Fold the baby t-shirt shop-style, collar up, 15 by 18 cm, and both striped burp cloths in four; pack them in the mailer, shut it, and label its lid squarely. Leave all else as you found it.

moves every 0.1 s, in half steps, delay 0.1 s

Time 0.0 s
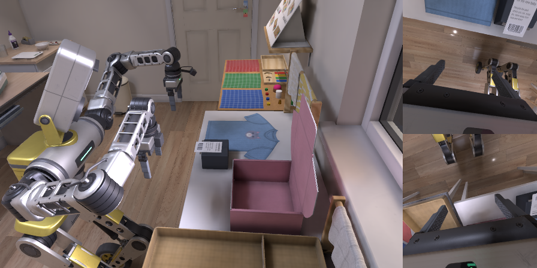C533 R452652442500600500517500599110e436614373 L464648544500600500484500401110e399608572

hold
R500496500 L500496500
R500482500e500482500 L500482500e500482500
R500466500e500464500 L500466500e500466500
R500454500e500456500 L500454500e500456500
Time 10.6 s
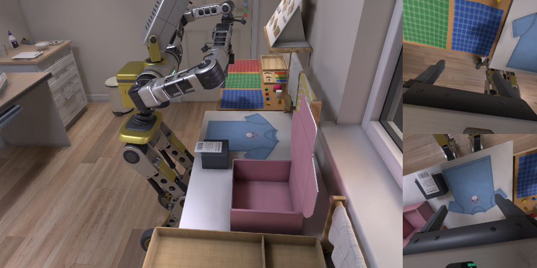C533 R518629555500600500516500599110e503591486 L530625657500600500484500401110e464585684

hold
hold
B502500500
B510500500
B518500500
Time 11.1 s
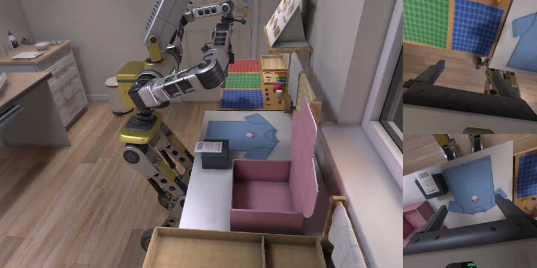C533 R518629555500600500516500599110e503591486 L530625658500600500484500401110e464585684

B518500500
hold
hold
hold
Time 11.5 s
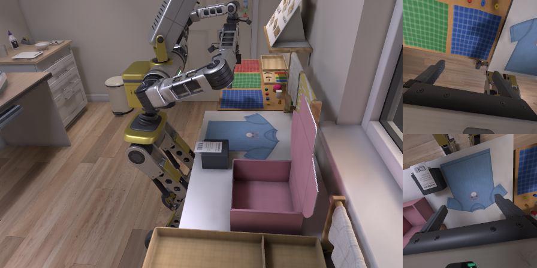C533 R525629554500600500516500599110e509591485 L536626656500600500484500401110e470585683

hold
hold
hold
R489508496500500500496e494492492
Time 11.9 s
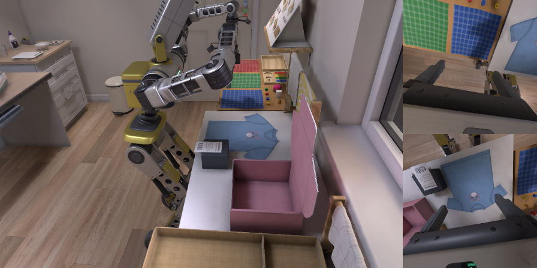C533 R524629554500600500516500599110e509591485 L536625657500600500484500401110e470585683

R480520492500500500486e487486484
R469534487e488494477
R461544484500498500488
R453554481
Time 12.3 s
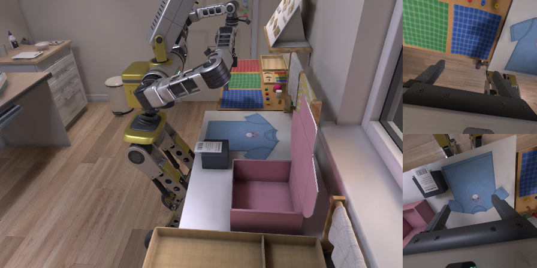C533 R520633552500600500516500599096e507590482 L536625657500600500484500401110e470585683

R449564479500498500488
R451568478
R456568479501498502487
R461570479
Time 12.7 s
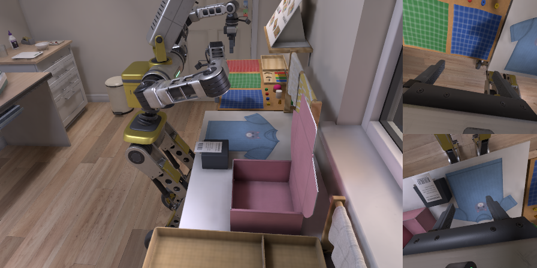C533 R509647548501600500514500599072e506595476 L536625657500600500484500401110e470585683

R463572480500498500488
R469572482e500528487
R473572482500498500494
R478574482
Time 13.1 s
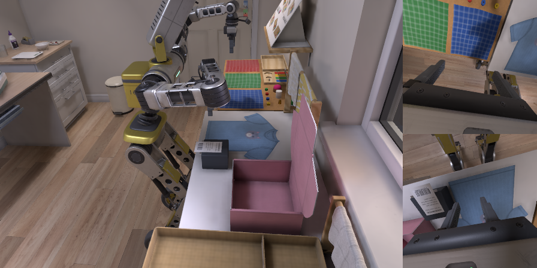C533 R500665543500600500513500599041e506605471 L536625657500600500484500401110e470585683

R480576483500500500497
R487570487
R490562489
R493548490
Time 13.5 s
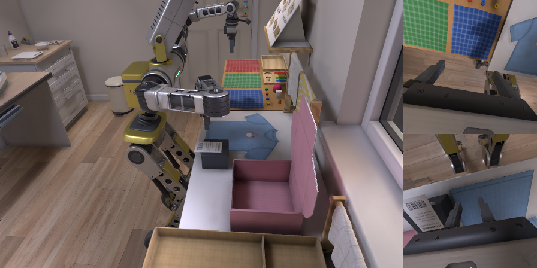C533 R497681540500600500512500599038e507614469 L536625657500600500484500401110e470585683

R496532493
R499516498
R500504500500500500497
hold
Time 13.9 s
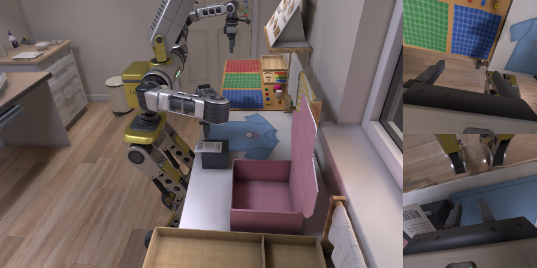C533 R496687539500600500512500599036e507617469 L536625657500600500484500401110e470585683

hold
hold
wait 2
L498504501498496501500
L496508500495492503500
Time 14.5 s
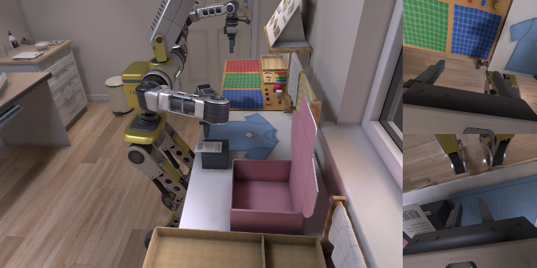C533 R496687538500600500512500599035e507617469 L535626657500600499486499401110e470585684

L493514499491486504500
L493522499489480505500
L491528496486476507500e500540518
L488532490482472509500e501550520
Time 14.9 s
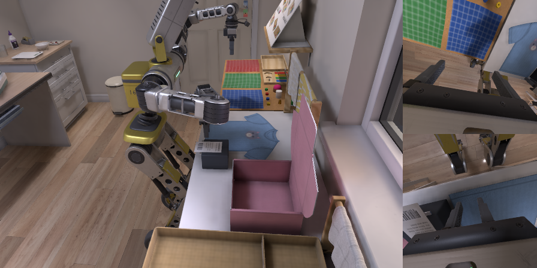C533 R496687538500600500512500599035e507617469 L534630656496599491500491400110e470591686

L488538486479470513500e504554518
L487542479478468518500e508560516
L489544470478466522500e513564513
L490546458478464527500e521570510
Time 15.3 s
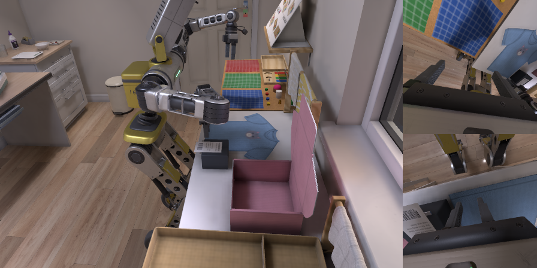C533 R496687539500600500512500599035e507617469 L531639651488595472526476406110e472604690

L489546447478466531500e526576507
L490542436479470535500e535580498
L491538424483474538500e547578492
L490532413488478542500e554576482
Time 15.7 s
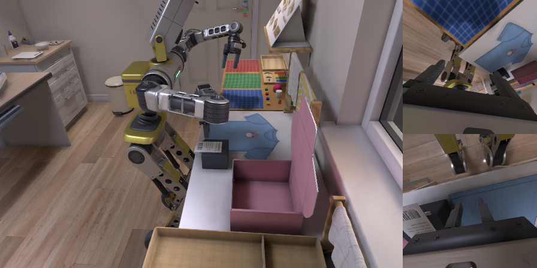C533 R496687539500600500512500599035e507617469 L529649637473585454554474420110e479621689

L488522405493484544500e566570471
L488516401499490543500e574562461
L491512397504496538500e580552451
L497508396507502532500e583540443
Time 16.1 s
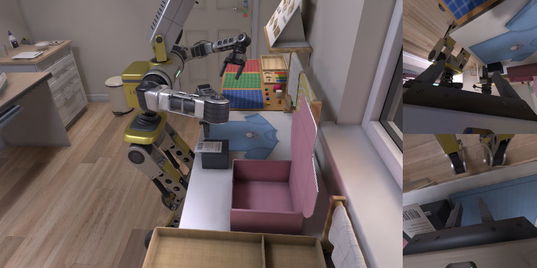C533 R496687539500600500512500599035e507617469 L526653615452572450566492425110e496635681

L507506398506508521500e585528433
L520508396505512511500e585516424
L531512393502516499500e582504419
L541516390496520488500e579492411
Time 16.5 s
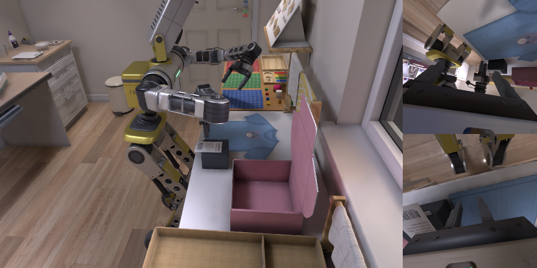C533 R496687539500600500512500599035e507617469 L530655592440569459559502419110e515639664

L548520391495522480500e569484410
R500500500 L552524394494524474500e561474407
L553526400496526470500e552466407
L552526407499528467500e542460410
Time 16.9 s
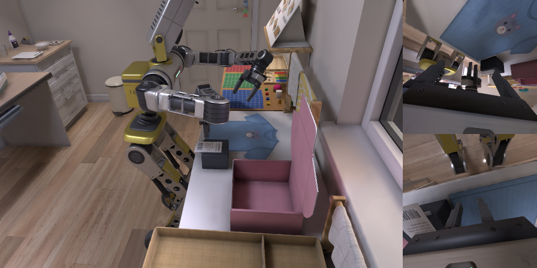C533 R496687538500600500512500599035e507617469 L539659571444576466544493411110e526636648

L549524415502528463500e534454411
L547518425504526462500e525454416
L547514434505526462500e516456420
L546510441508526462500e508456427
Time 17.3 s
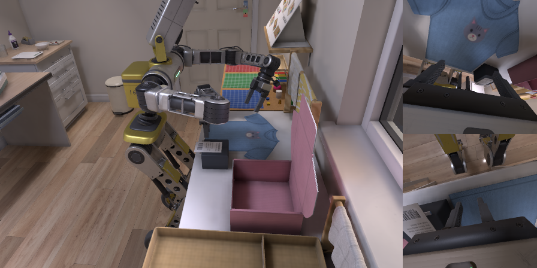C533 R496687538500600500512500599035e507617469 L550663553460589479522487403110e534626628

L545506451509524464500e504456433
L542500459511522468500e498462438
L539496467510520470500e496464444
L533494472509518473500e494470456
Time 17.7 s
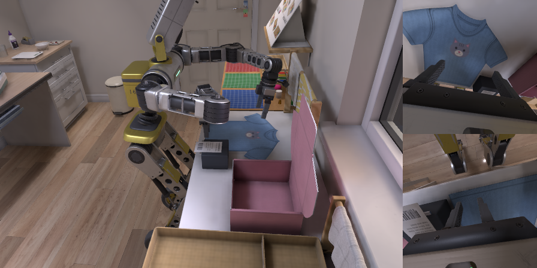C533 R496687538500600500512500599035e507617469 L560664542484599493499493400110e534615609

L529492478506514477500e494472465
L523490484506512481500
L516492487506508486500
L512494492504506491500
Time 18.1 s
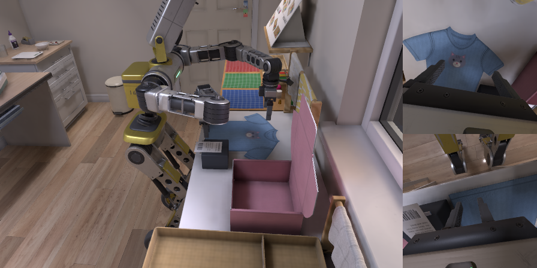C533 R496687539500600500512500599035e507617469 L565662538497600499489499401110e533611603

hold
L502500499
hold
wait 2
L501508497500500500494
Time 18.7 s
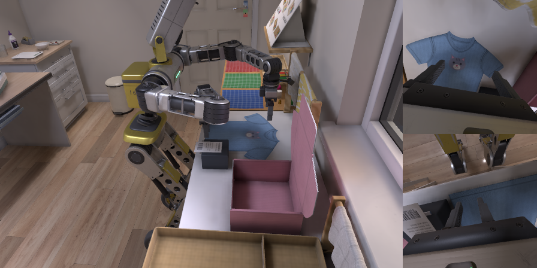C533 R496687538500600500512500599035e507617469 L566662537500600500487500401110e533610601

L501516493500500500482
R500502500 L504526489
R500504500 L505534488500500500484
R500506500498500501500 L506542486
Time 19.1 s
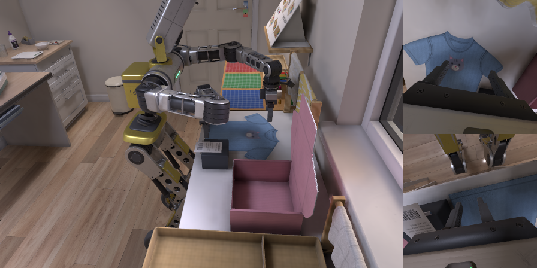C533 R496687538500600500512500599035e507617469 L566665536500600500487500401092e532612599

R502508499 L507546483499500498484
R500510500 L506550486
R500512500 L504550487500498500483e496520482
R500512500 L505550488
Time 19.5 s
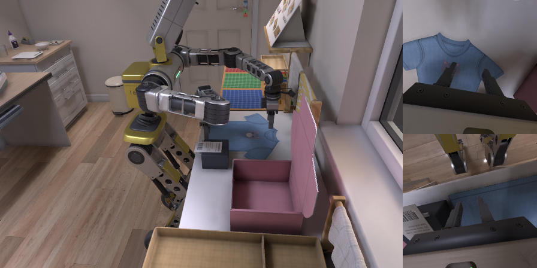C533 R496689538500600499512501599035e507619469 L568677533500600500488500401046e531618594

R500514500 L505550488500500500493
R500516500 L504552491
R500518500 L503550492
R500518500 L504544494499500498500
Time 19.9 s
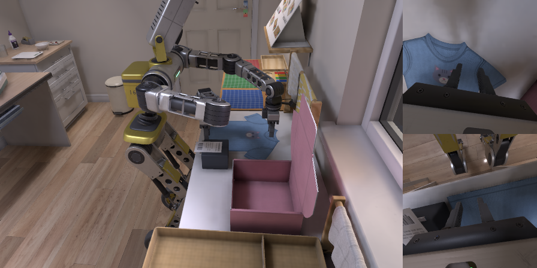C533 R496692538500600499512501599035e507621469 L569688530500600500488500401036e529625589

R500518500 L504538494
R500514500 L503530496
R500510500 L501520497
R500506500 L500510500
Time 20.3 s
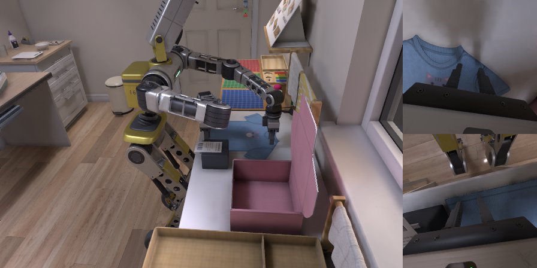C533 R496696538500600499512501599035e507623470 L570695529500600500488500401036e528628587

hold
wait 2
R500500500 L500500500
R500502500 L500502500
R500506500
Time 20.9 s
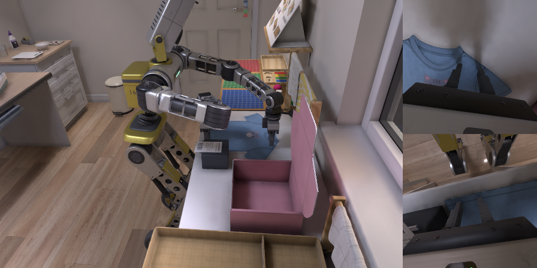C533 R496697538500600499512501599035e507623470 L569697529500600500488500401036e528629587

R500506500 L500502500
R500506500 L500502500
R500506500 L500502500
R500506500 L500502500
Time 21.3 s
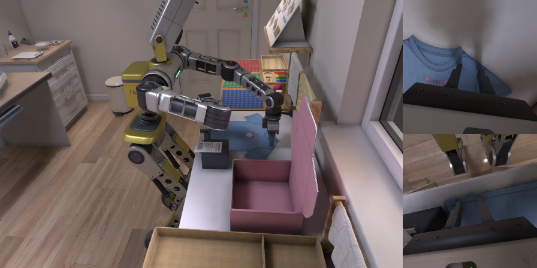C533 R496698538500600499512501599035e507624470 L570697529500600500488500401036e528629587

R500506500 L500502500
R500506500 L500502500
R500504500 L500502500
R500504500 L500502500
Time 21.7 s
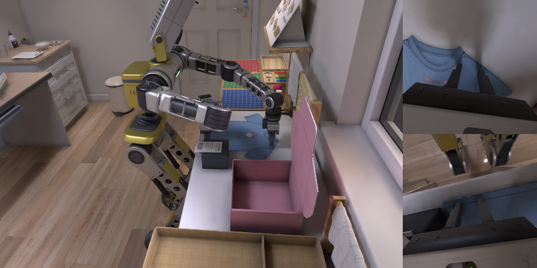C533 R496699538500600499512501599035e507625470 L570698529500600500488500401036e528629587

R500506500 L500502500
R500506500500500500494 L500502500500500500494
L500504500
hold
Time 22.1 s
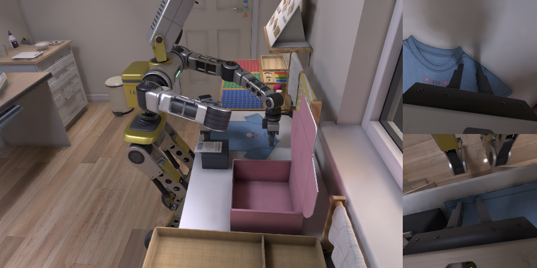C533 R496699539500600500512500599029e507625470 L570698529501600500488500401030e527630587

R499504498
R499504498500500500494 L500500500500500500494
hold
L502502499
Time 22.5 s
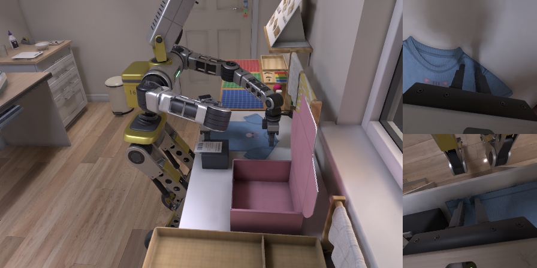C533 R496699538500600500512500599023e507625470 L569698529501600500488500401024e527630587

hold
R500506500498500501493 L499502498500500500494
L500504500
R499504498 L500504500
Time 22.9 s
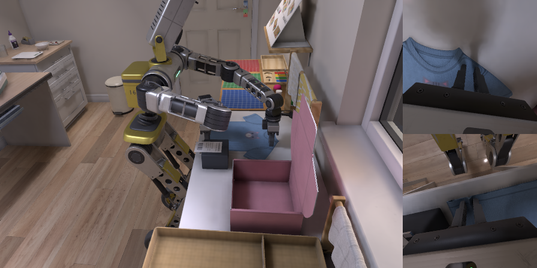C533 R496699539500600499512501599016e507625470 L570699529501600500488500401018e527630586

L500502500
R500504500500500500492 L500502500500500500491
R500504500500500500492 L500504500500500500491
R499504498500500500495 L500504500500500500495
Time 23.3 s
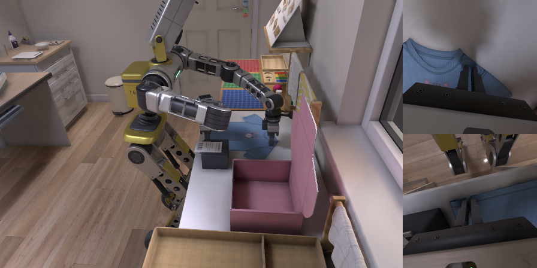C533 R496699539500600499512501599007e507625470 L569699529501600500488500401008e527631586

L500504500
R499506498
L500506500
hold
L500504500
R499504498
hold
hold
hold
R499506498
hold
hold
R499504498 L500506500
hold
L500504500
R499506498
hold
hold
hold
R499504498
L500506500
hold
R499506498 L500504500
hold
hold
hold
R499504498 L500506500
hold
L500504500
R499506498
hold
hold
hold
L500506500
R499504498
hold
L500504500
R499506498
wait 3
L500506500
R499504498
hold
R499506498 L500504500
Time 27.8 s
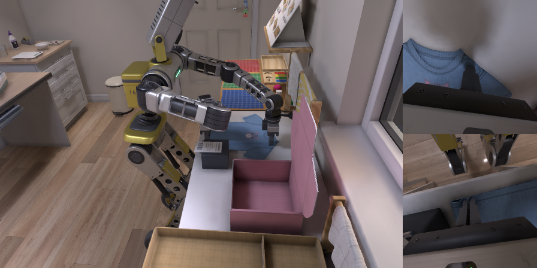C533 R496699539500600500512500599003e507625470 L569699529501600500488500401000e527631586

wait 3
R499504498
hold
hold
L500500500
L500498500
L498494501501500502500
L496490500501502502523
L493490499
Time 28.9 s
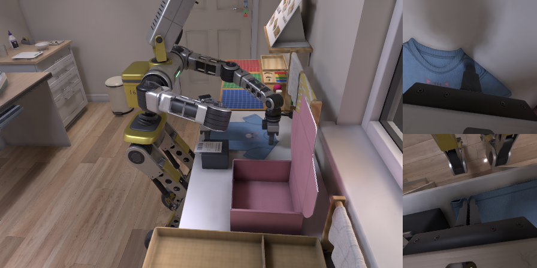C533 R496699539500600500512500599003e507625470 L569698529500600500487500401000e527630586

L489496501500500500540
L492500502500500500519
L494504501
L497506499
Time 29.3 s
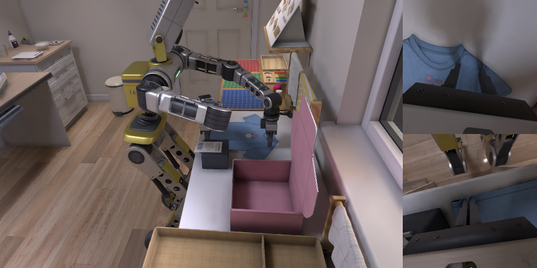C533 R496699539500600500512500599003e507625470 L567698529500600500487500401042e528630588

L500508500
hold
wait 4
L500502500
L500506500
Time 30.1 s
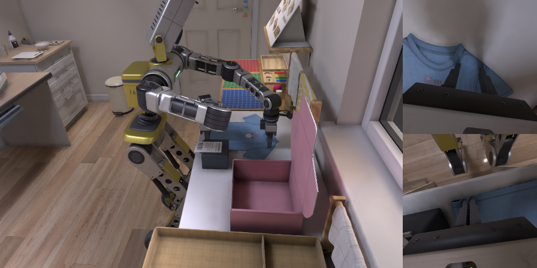C533 R496699539500600500512500599003e507625470 L567699529500600500487500401042e528630588

L500506500
L500504500
L500506500
hold
L500506500
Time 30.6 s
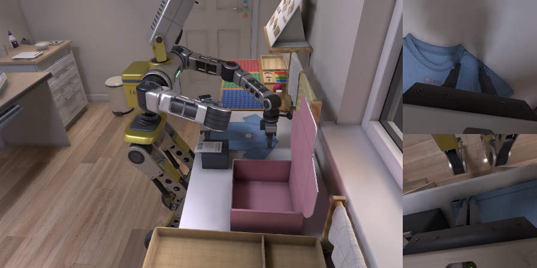C533 R496699539500600500512500599003e507625470 L567699529500600500487500401042e528631588

L500508500
hold
hold
hold
L500510500
L500508500498500501494
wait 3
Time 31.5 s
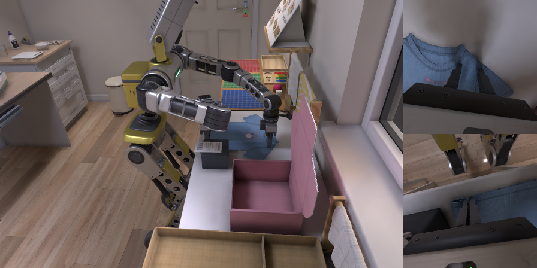C533 R496699539500600500512500599003e507625470 L567699529500600500487500401037e528631588

L499510498501500502495
hold
L497508499
hold
